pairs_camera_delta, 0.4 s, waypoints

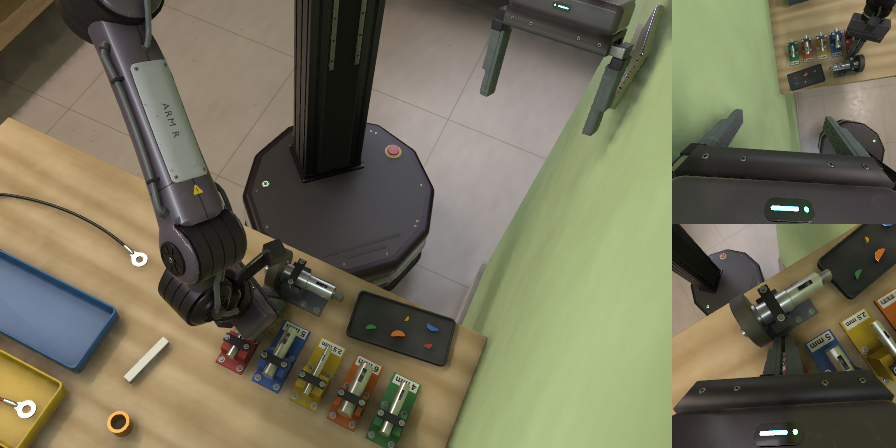R -92 114 968, 35 18 92, 60 71 -37, 4. L 219 -131 716, -12 82 56, -78 -43 45, 110. Camera 914, 6 -50 -86

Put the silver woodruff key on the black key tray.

R: position x=+2 y=-8 z=-35 rotation rx=-0.9 ry=+5.0 rz=+8.1 grip=-4 | L: position x=-1 y=+0 z=+0 rotation rx=-0.1 ry=+0.0 rz=+0.0
